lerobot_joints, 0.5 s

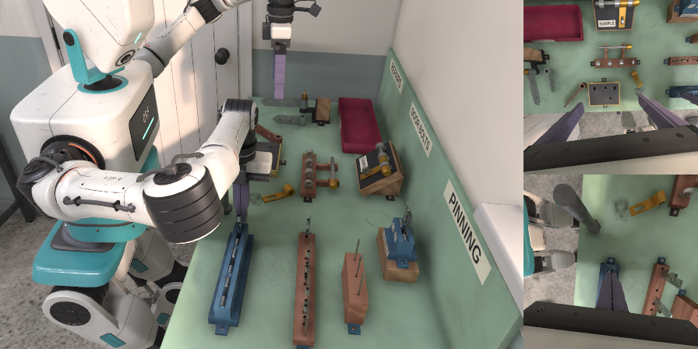R joints 111 32 -99 118 -74 84 0, 362 -96 945, 0 0 -100, 99 -11 0, 0. L joints 130 40 -100 86 119 -108 47, 449 232 1134, 0 0 -100, 0 -100 0, 128. Torso joints 312. Base. Camera 401 -770 1545, 1 81 -58, 100 0 2
{"right_j1.pos": 110.5, "right_j2.pos": 32.4, "right_j3.pos": -99.0, "right_j4.pos": 117.5, "right_j5.pos": -73.7, "right_j6.pos": 84.1, "right_j7.pos": -0.5, "right_grip.pos": 0, "left_j1.pos": 129.6, "left_j2.pos": 40.4, "left_j3.pos": -100.3, "left_j4.pos": 85.7, "left_j5.pos": 119.2, "left_j6.pos": -107.7, "left_j7.pos": 47.2, "left_grip.pos": 100, "t1.pos": 311.8, "forward.pos": 0.0, "left.pos": 0.0, "turn_left.pos": 0.0}

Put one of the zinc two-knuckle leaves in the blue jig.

{"right_j1.pos": 111.1, "right_j2.pos": 32.4, "right_j3.pos": -98.3, "right_j4.pos": 117.3, "right_j5.pos": -72.8, "right_j6.pos": 84.8, "right_j7.pos": -0.6, "right_grip.pos": 18, "left_j1.pos": 129.6, "left_j2.pos": 40.4, "left_j3.pos": -100.3, "left_j4.pos": 85.7, "left_j5.pos": 119.2, "left_j6.pos": -107.7, "left_j7.pos": 47.2, "left_grip.pos": 100, "t1.pos": 311.8, "forward.pos": -0.2, "left.pos": 0.0, "turn_left.pos": 0.0}
